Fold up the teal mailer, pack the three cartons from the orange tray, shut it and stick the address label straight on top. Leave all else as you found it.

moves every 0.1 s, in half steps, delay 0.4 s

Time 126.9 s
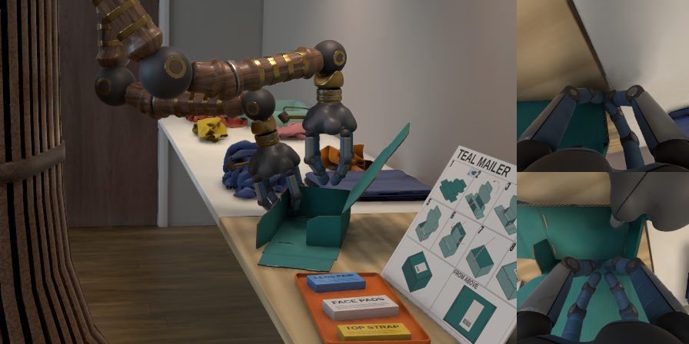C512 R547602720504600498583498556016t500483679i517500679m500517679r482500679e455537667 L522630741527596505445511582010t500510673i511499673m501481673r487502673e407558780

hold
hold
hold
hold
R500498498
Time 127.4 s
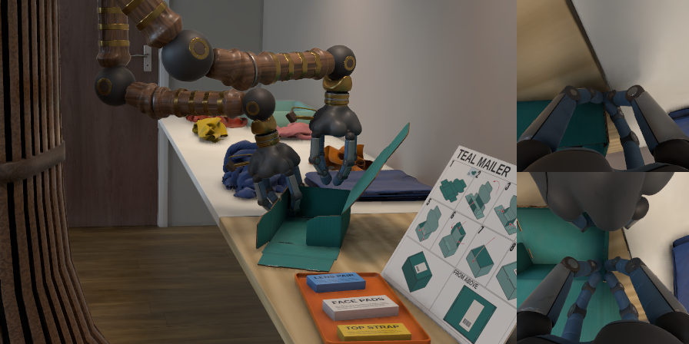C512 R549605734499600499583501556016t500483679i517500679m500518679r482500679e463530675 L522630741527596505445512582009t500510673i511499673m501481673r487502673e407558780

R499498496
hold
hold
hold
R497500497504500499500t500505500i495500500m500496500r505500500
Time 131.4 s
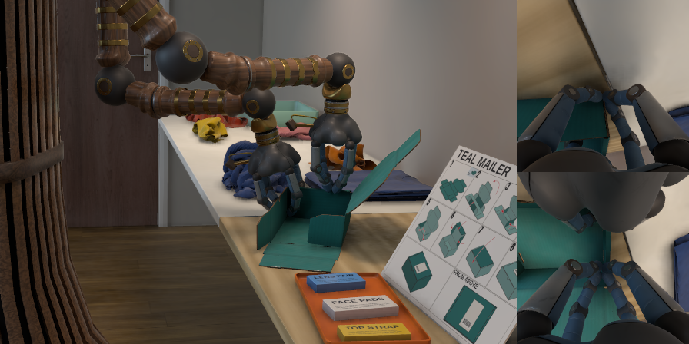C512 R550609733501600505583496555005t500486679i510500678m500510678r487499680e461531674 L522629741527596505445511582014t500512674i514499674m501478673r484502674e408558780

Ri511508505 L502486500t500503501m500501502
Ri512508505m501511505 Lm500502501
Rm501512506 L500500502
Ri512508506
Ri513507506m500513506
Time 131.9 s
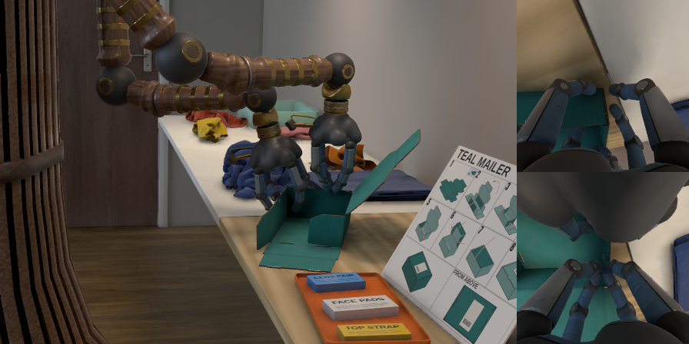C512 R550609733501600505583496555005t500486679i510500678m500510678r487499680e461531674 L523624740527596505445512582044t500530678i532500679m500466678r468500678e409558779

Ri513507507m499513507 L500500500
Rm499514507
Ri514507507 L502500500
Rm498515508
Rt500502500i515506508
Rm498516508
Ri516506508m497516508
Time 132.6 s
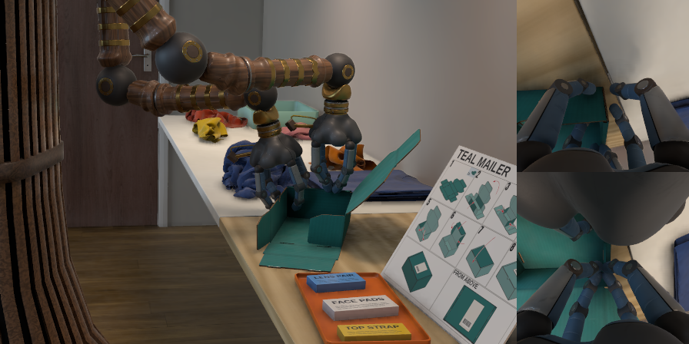C512 R550610732502600505583496555005t500487679i511500677m501511677r487499679e461531674 L523624740527596505445511582043t500531679i531500679m500468679r468500679e409558779

R493528497m497517508
R493514497i515505507
R494500499m496517508
R494486499i512502506
R493472497i507501504m497510505e504496491
R490458492i497497499m500501501
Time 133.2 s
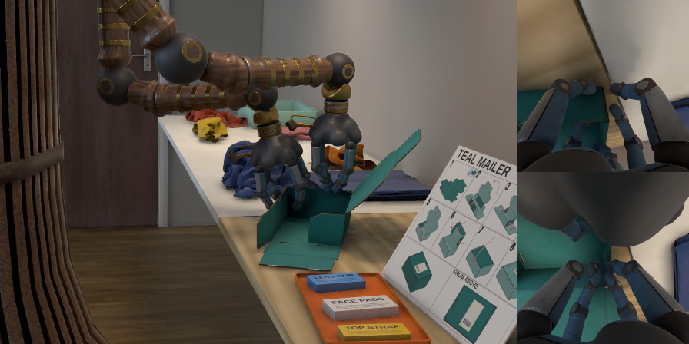C512 R550609732501600505583496555006t500488679i512502678m501513678r487500679e461532674 L523624740527596505445511582043t500531679i531500679m500468679r468500679e409558779

R489462490i492494495m500490495
Ri492494495m500488494
R497498497i494497497
Rm501495498
Ri497500499
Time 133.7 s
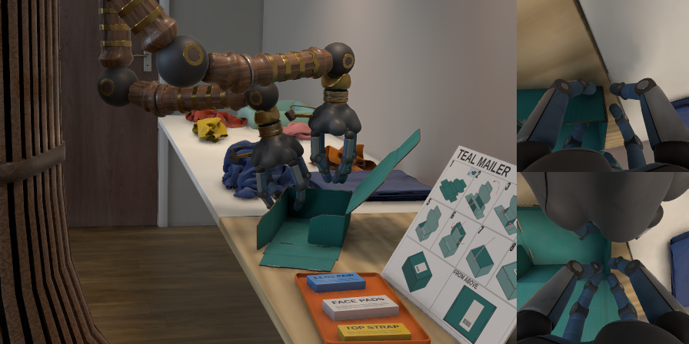C512 R549602731501600503583497555018t500488679i522503683m498525685r487500679e461533672 L524624741527596505445512582043t500531679i531500679m500468679r468500679e409558780

R492496475503500497500t500495499i504500499m501504499r495500499 Lt500495500i495500500m500504500r504500500
R482492432509500494500t500490499i510500499m500510499r490500499
R472492400515498492500t500487501i515501500m500515500r484500500 Lt500495500i495500500m500505500r505500500
R470492390516498490500t500487500m500513500 Lt500495500i495500500m500505500r505500500
R461494396519500492500m501508500r491500501 L495482497500500502500t500495500i495500500m500505500r505500500
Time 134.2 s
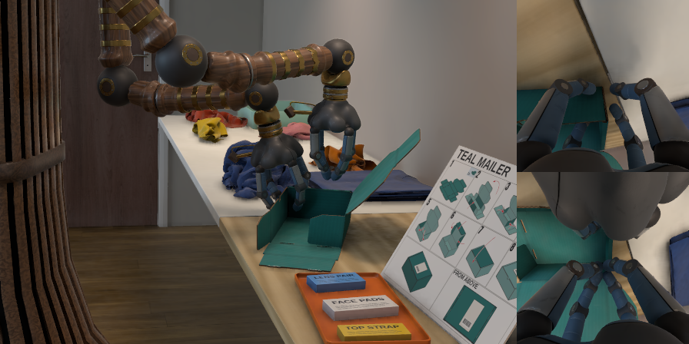C512 R548601730501600503583497555007t500488679i515499679m499514680r487500679e460533671 L524624740527596505445511582043t500531679i531500679m500468679r468500679e409558780

R445496406521500493500 L492452500499500504500t500495500i495500500m500505500r505500500
R428500418525498494500t500498500m501501500 L494424499498500509500t500495500i494500500m500505500r505500500
R413504434527498494500 L501410494496502517500t500495500i495500500m500505500r505500500
R404506449530498495500 L522426472495502522500t500495500i494500500m500505500r505500500
R398510460532498497500 L549462447497502521500t500495500i494500500m500505500r505500500
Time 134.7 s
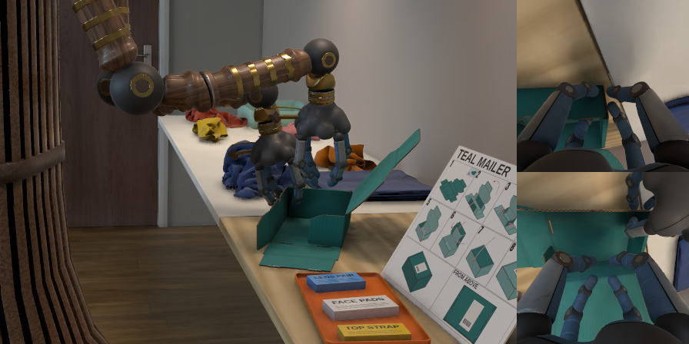C512 R540599705509598519582482554039t500471678i529500679m499530679r471500679e440546658 L523621740526596505445511582027t500522679i524500679m500475679r476500679e409558779

R396512467533498499500 L566488431498502519500t500495500i494500500m500505500r505500500
R396512469533498499500 L571496428498500519500i495500499m500506500r506500500
R394510467532498497500 L562514438497500515500t500498499i496500498m500503498r503500498e612460480
R392510468532498497500 L545544455496500511500t500493496i489500494m500510494r510500494
R414506477524498498500 L526570478t500499500i497500499m500503499r503500499
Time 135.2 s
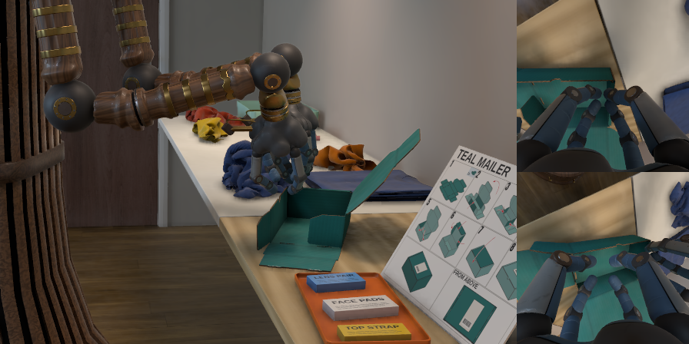C512 R515600691515588546579462547041t500470679i530500679m500530679r470500679e405557661 L529604732511599502444505583013t500515679i516500680m500482679r482500679e426556778

R459502491513498501500 L509588496496500501500t500498499i496500498m500504499r504500499
L503582512
L504554526
R499500502 L504526534t500500501i500500501m500500501r501500501
L502510536
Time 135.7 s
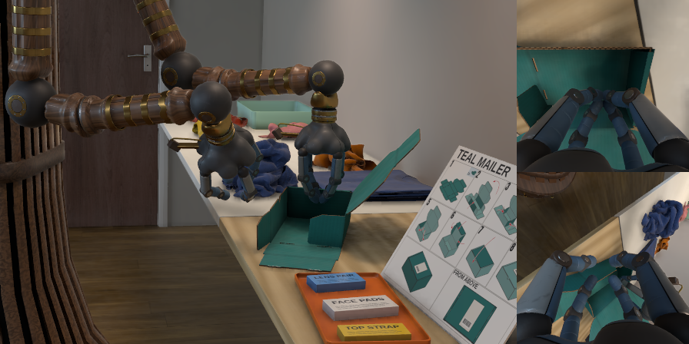C512 R490601684517572567577448536041t500470679i530500679m500530679r470500679e382557674 L541616719499600501444499583005t500512679i512500679m500487678r487500678e452547772

L503502538r501500500
L505500538i499500499
L500502518
L493502489
L490506474
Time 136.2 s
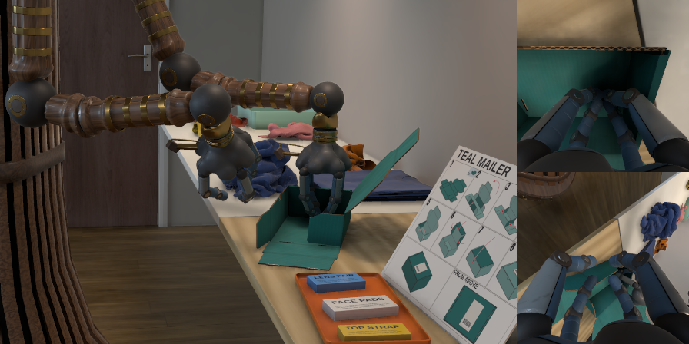C512 R490601684516572568578448537041t500470679i530500679m500530679r470500679e382557674 L543627726500600500444500583006t500512680i513500680m500487679r487500680e450548774

L493512479
L496518491
L497522495
L495526497t500499499
Lm500501499
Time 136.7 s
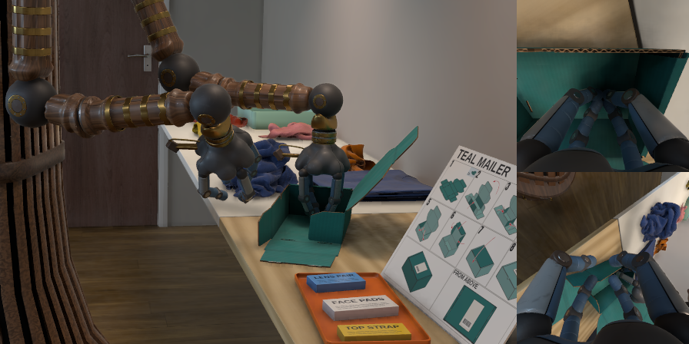C512 R490601684516572568578449537041t500470679i530500679m500530679r470500679e382557674 L542628726500600500444500583006t500512680i513500679m500487680r487500680e450548774

Li498500499r502499499
hold
hold
L495526497i498500500
Lr502498500
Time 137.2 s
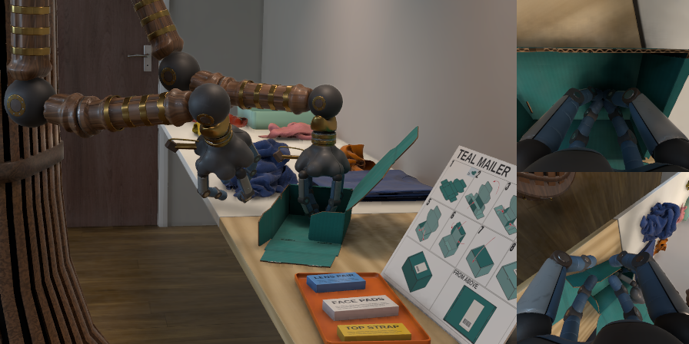C512 R490601684516572568577448537041t500470679i530500679m500530679r470500679e382557674 L543628726500600500444500583005t500513679i513500679m500488679r487501679e451548773

Lt500498499m501502500
Lm500501500r503498500
hold
R500498502 L494526499t500497499i498498500
hold
R500504500
R502524500504500499500 Lt500497499r501497499
R506546499508502498500 Li499497499
R508558498508502498500 Lt500497499
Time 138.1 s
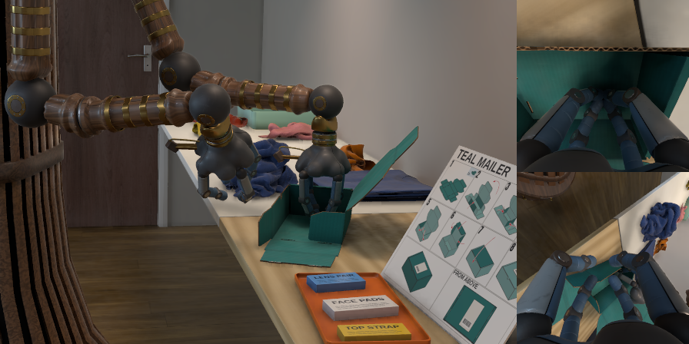C512 R490601684516572568578448537041t500470679i530500679m500530679r470500679e382557674 L543628726500600500444500583005t500513679i512501679m500488679r489501679e451548773

R512554497508500498500 Lt500497499
R536532487
R562508477 Li499500500m500501500
R571498479 Li499500500r501499500
R567498488500502500500 Lt500497499i500501500r501500500
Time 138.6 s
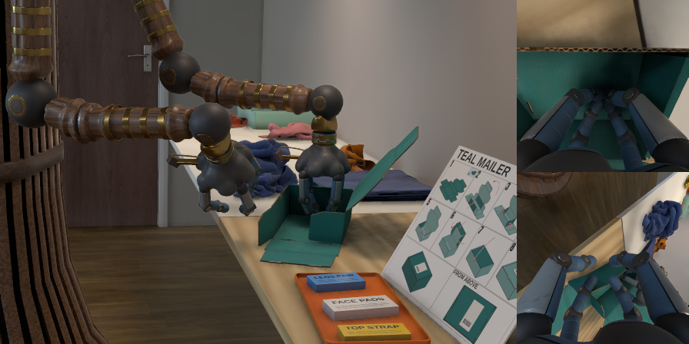C512 R491610684517569571577446534041t500470679i530500679m500530679r470500679e383557673 L543628726500600500444500583005t500512679i512500679m500488679r488500679e451548773

R559498497 Lr501500500
R550498505 Lm500501500r500499500
R542500515 Lr500499500
R532500521
R517498531r499502500
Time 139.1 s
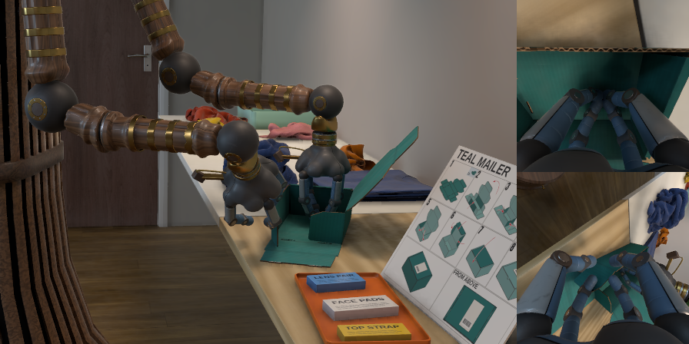C512 R507614680517567573577445532041t500470679i530500679m500530679r470500679e397557663 L543628726500600500444500583005t500512679i512500679m500488679r488500679e451548773

R504498536 Lm500502500
R491502541r499502500
R484506547i508505504r500502500
R489508560i514506508 Li500499500r500499500
R496508573i521506512
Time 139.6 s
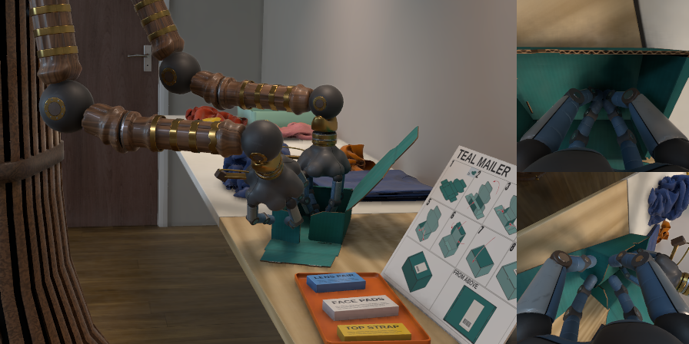C512 R517614684517567572577445532041t500470679i527498678m500530679r470499679e404556658 L543628726500600501444499583004t500512679i512500679m500488679r488500679e451548773

R499508576i527507515r502501499 Lm501500500r501499500
R498510570i532508517
R493512557i535512517 Lr502498500
R490510544i536514516r501501500 Lt500498499m502499501
R491510531i534515513
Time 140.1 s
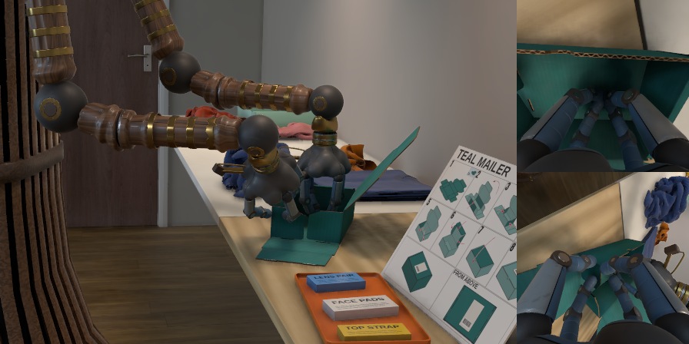C512 R515613693517567572577445532041t500470679i512494667m500530679r469500679e401557661 L543628726501600501444500583002t500511679i512500679m499489679r487501679e451547773

R496506519i527512508
R508494500i491498497
R519480492498500499500i479493494r500500501 Lt500499499r502498500
R518458490488500501500i479493493 Lm502498501r501497500
R511442487479500505500 Lt500499499
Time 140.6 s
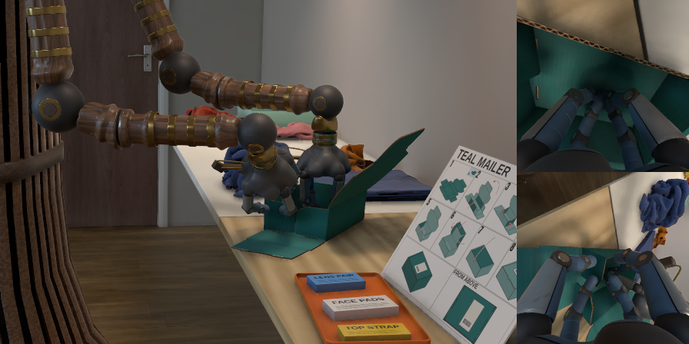C512 R514614704517567572577445533041t500470679i546505685m500530679r470501678e399557664 L543628726501600500444500583002t500511679i512500679m499489679r488501679e451548774

R509458459477500505500 Lt500499499
R513484425477500507500 Lm503497501r501496500
R515496408479502507500i499500500r500499499 Lt500501500
R515498406479500507500
R513502407477500507500 Li499499501r501495500
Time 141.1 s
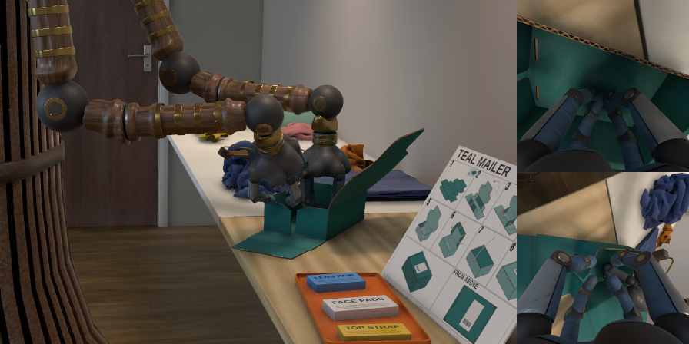C512 R517606702516573566578449537041t500470679i531500679m500530679r470501679e402557662 L543628726501600500444500583003t500512678i512500678m500489679r488501679e451548774

R514510409477500507500e535492467 Lt500499500i498499499m501502499r502498499
R513526417475500508500 Lt500496498i493499496m500507496r506499496
R512540419475500506500 Lt500493496i490500494m500511494r511500494
R510552430475500506500
R509558434475500506500 Lt500492496i488500493m500513493r513500493
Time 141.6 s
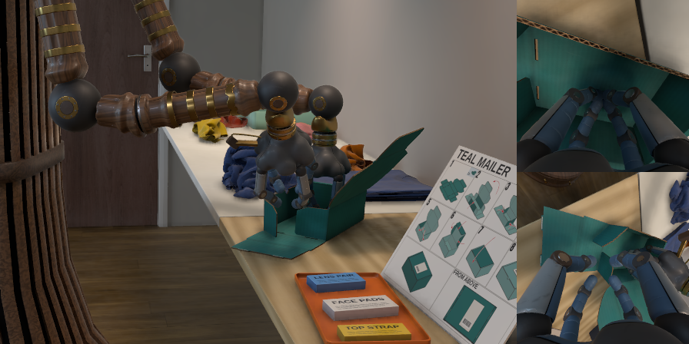C512 R520604678512586549581463545041t500470679i530500679m500530679r471500678e410556657 L543628725501600500444500583004t500512678i512500678m500489678r489500678e451548773

R510562436476500504500 Lt500491495i487500492m500514492r514500492
R511558440478500503500 Li486500492
R504536464484500502500
hold
R499500502
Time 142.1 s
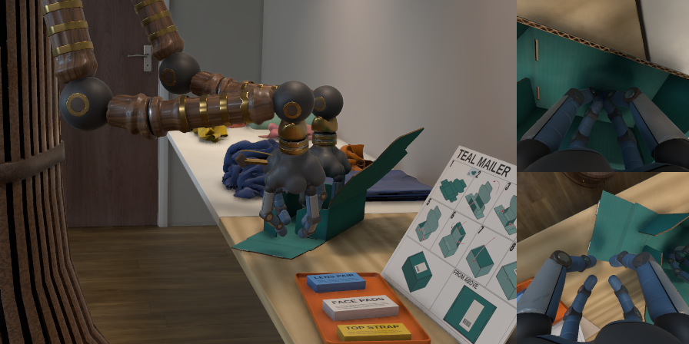C512 R523617656505596529583479552041t500470679i530500679m500530679r471500678e417554651 L543629725501600500444500583002t500511677i511500677m500490677r489500678e451548773

hold
hold
Li487500492
R500500502
hold
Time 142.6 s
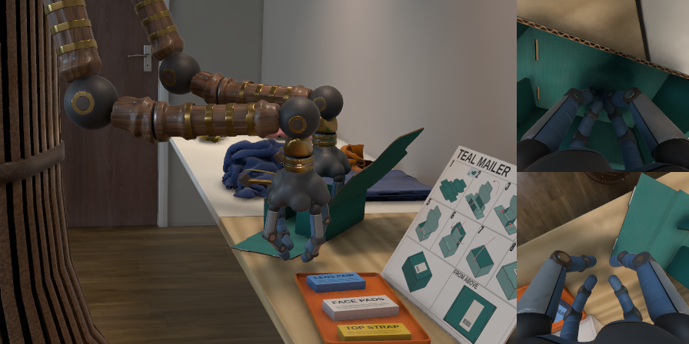C512 R525625647504598519583487554041t500470679i530500679m500530679r471500678e419553649 L543629725501600500444500583001t500511677i510500677m500490677r489500677e451548773

R499500502
R499500502
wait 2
R499456506502504501500t500494500i506500500m500506500r493500500 L492502502t500494496i490500493m500511493r511500493
R497416515507508503500t500488500i512500500m500512500r488500500 L492480502500502502500t500505499i502500498m500498498r498500498
R495422530514514505500t500484500i517500500m500516500r483500500 L497442507499514496500t500513501i516500501m500484501r484500501
R490448545523522509500t500483500i518500500m500518500r482500500 L504414516497524495500t500517502i520499502m500479502r480499502
R489464550525526511500 L512414534497528495500t500516502
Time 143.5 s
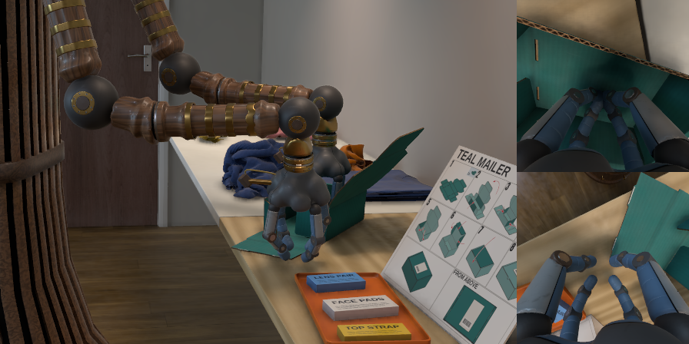C512 R525625647504598518583487554041t500470679i530500679m500530679r471500678e419553649 L543629725501600500444500583001t500511677i510500677m500490677r489500677e451548773

R489474550525524511500 L524426552497528495500
R491478551525524511500 L535450572496522499500r496500500
R491480551525524511500 L544472582497516503500
R491480549525526511500 L540498575499512506500r499500500
R491478549525526511500 L531522561502508508500
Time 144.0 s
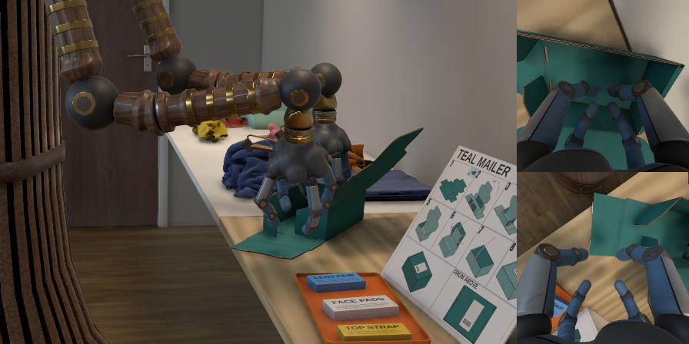C512 R524608656503595532592485537081t500449679i550500679m500550679r450500678e419553650 L544613729504600498458503590036t500528679i528500678m500472678r472500679e448549776

R489478550525524509500 L516542535503504505500
R489480550527524508500 L503558512503500503500
R487480550527524510500 L498564500
R488480544523524509500 L498560500
R494488526514514505500 L496536501
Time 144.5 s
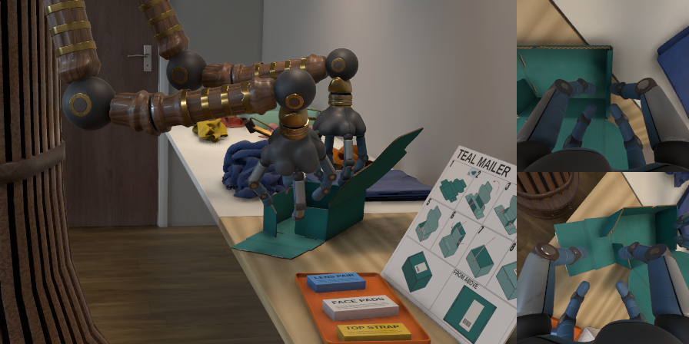C512 R522602671504585552599489510086t500447679i552500679m500553679r447500678e416554652 L555609748500600496472504596044t500532679i531500679m500469679r468500679e455546782

hold
R499500502502500500500 L498500499
R498500500
hold
L498498500
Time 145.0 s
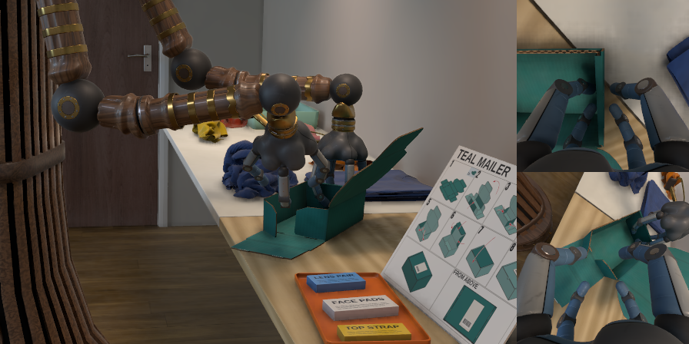C512 R520597683511574567599497488086t500447679i552500679m500553679r447500678e410556656 L555624749498600497472502596044t500532679i531500679m500469679r468500679e457545781

R498498499
L496496501
hold
hold
hold
L493500504t500495500i495500500m500505500r505500500
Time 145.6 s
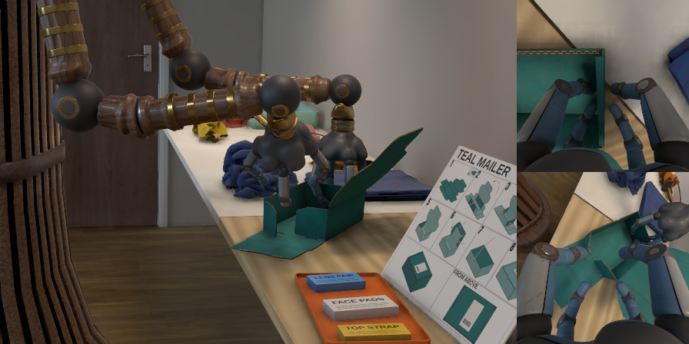C512 R520597683511573567599497488086t500447679i552500679m500553679r447500678e410556656 L555624749498600497472502596044t500532679i531500679m500469679r468500679e456546781

L487502507
R496498501 L489502507t500495500i495500500m500505500r505500500
Lt500495500i495500500m500506500r505500500
Lt500495500i495500500m500505500r505500500
Lt500495500i495500500m500506500r505500500
Lt500495500i495500500m500506500r506500500
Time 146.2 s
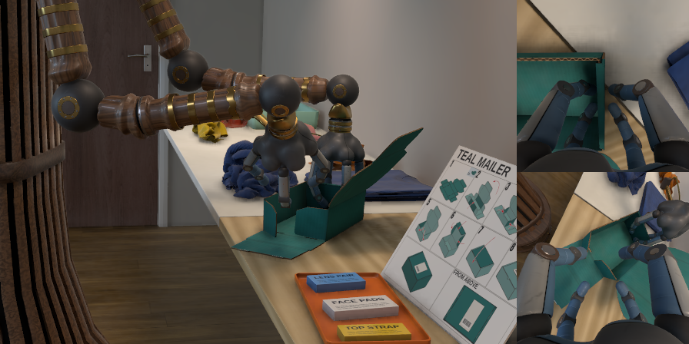C512 R520597683511573567599497488086t500447679i552500679m500553679r447500678e410556656 L553624750498600497472502596036t500528679i527500679m500472679r472500679e455546782

Lt500495500i494500500m500506500r506500500
L496498499500498500500t500495500i494500500m500507499r506500500
L494498499500494500500t500499500i497500499m500501499r503500499
L489498498500490500500t500493495i489500493m500512493r512500493
L485500495500488500500t500485491i478501486m499523486r522500486
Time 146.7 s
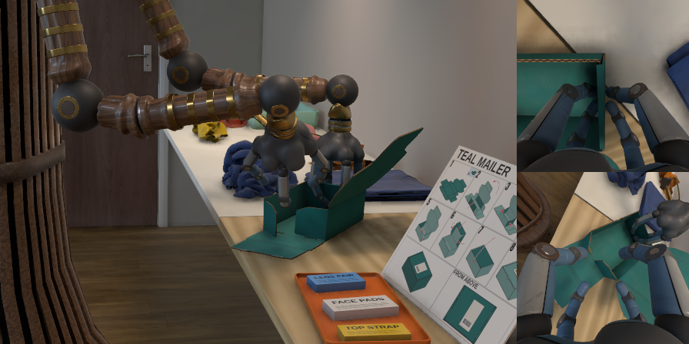C512 R520597683511573567599497488086t500447679i552500679m500553679r447500678e410556656 L553624750498600497472502596021t500520679i521500679m500480680r479500679e454547782

L480500494500484500500t500480487i472501481m499531480r528499481
L478498493500482500500m497528481r525498483
L475498491500480500500i475504483m496526482r522496485
L475498491500478500500r522495485
L475498491500480500500i475505483
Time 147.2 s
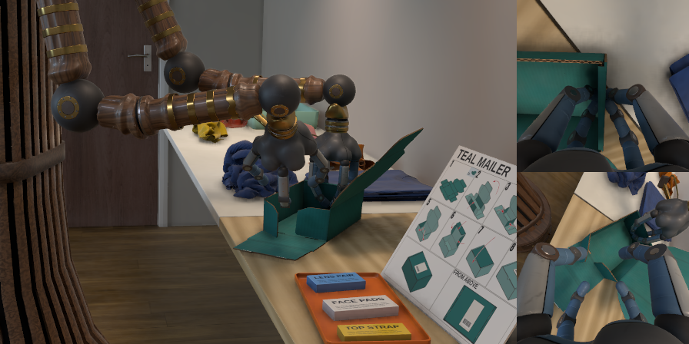C512 R520597683511573567599497488086t500447679i552500679m500553679r447500678e410556656 L551624749498600497464502593012t500516677i515498677m502485678r486502677e452548781

L477498491500480500500
L479500490500482500500
L484498492500486500500i475506483m495526482r522494485
L486498495500492500500
L491500496500494500500i475507483m494526482r522493486
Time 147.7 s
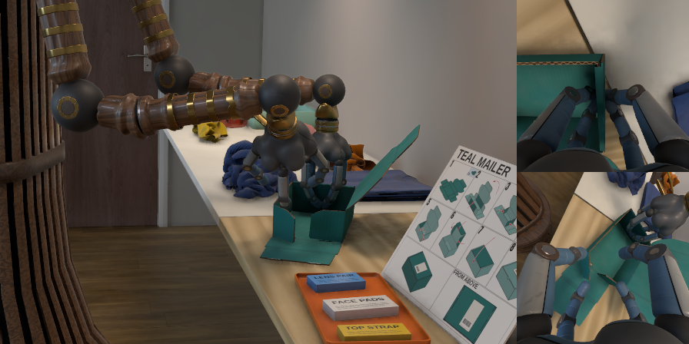C512 R520597683511573567599497488086t500447679i552500679m500553679r447500678e410556656 L545624747499600497446502584010t500515677i515498677m502486677r487503676e446550780

L496504499
L498506500
L498504500t501483489i475508483r521492485
hold
Lt501483489i475509483m493526483r521491486
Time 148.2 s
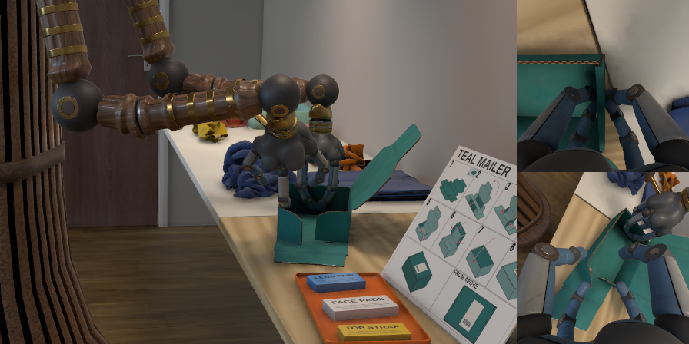C512 R520597683511573567599497488086t500447679i552500679m500553679r447500678e410556656 L542624745499600497438502578010t500515677i515498677m502486677r487503676e442551780

hold
R500504500
R502528501 L498504500
R505552503500498500500 L498506500t501482489i475510483r521490486
R508552508 L498510500
R516536515 L498512500t501482489i475511483m492526483r521489487
R521518520
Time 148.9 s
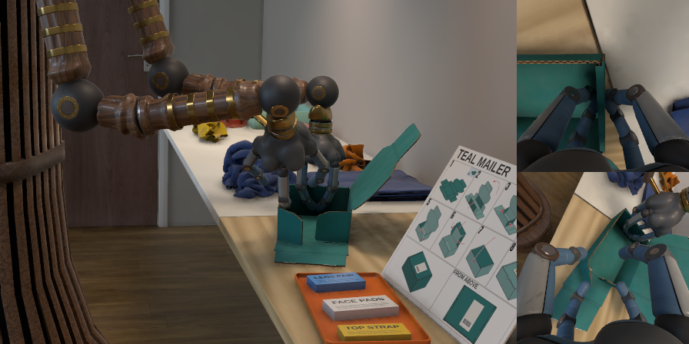C512 R520597683511573567599497488086t500447679i552500679m500553679r447500678e410555656 L542625745499600497438502578010t500515677i515498677m502486677r487503676e442551780

R522506524
R522500524 Lt501482489i475512483r521488487
R518496525 Lt501482489m491526483
R514498525r500501501 Lt501482489i475513483r520487487
R511498528 Lt501482488
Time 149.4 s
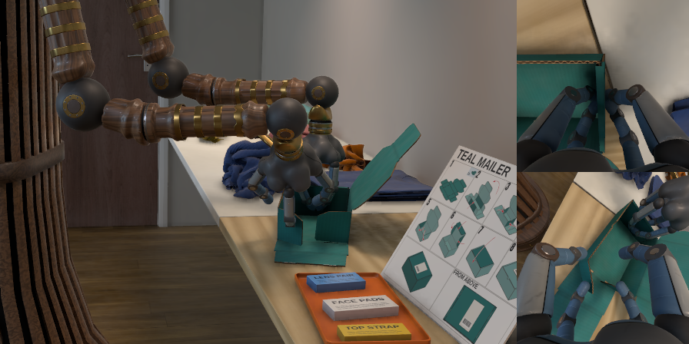C512 R524608686510573568599497489086t500447679i552500679m500553679r447500678e414555655 L542625745500600497438502578010t500515677i515498677m502486677r487503676e443551780

R507498531 Lt501482488r520486486
R503498532 Lt501482488i475514482
R501498531 Lt501482489m490525483
R497498530 Lt502482489r520485487
R493498530r502501499 Lt502482489
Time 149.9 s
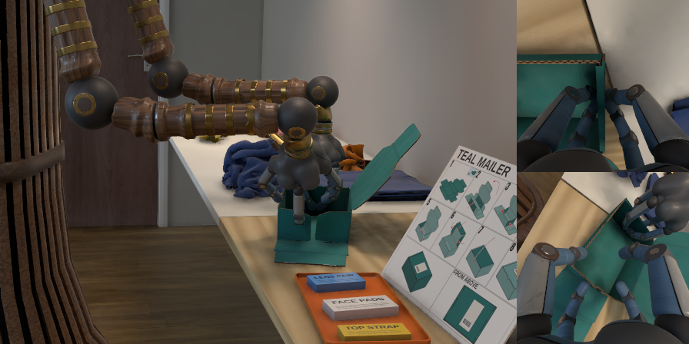C512 R529608693510573568599497489086t500447679i552500679m500553679r447500679e418554655 L542625745500600497438502578010t500515677i515498677m502486677r487503676e443551780

R490500529 Lt502482489i475515483
R494500518 Lt502482489r520484487
R497500503r502499500 Lt502482488m489525482
R504498481 Lt502482488i475516482
R507498459 Lt502482488
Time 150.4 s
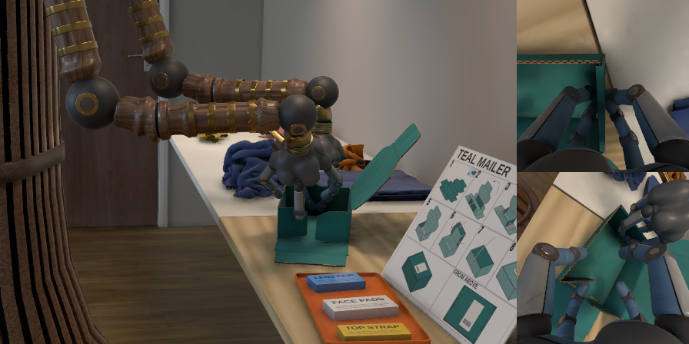C512 R529608701510573567599497489086t500447679i552500679m500553679r446501679e417554657 L542625745500600497438502578010t500515677i515498677m502486677r487502676e443551780

R502496448 Lt502482488
R494492446r501498500 Lt502482489r520483487
R488484458r500499500 Lt502482489m488525483
R488480474r499500500 Lt502482488
R491486488 Lt502482488
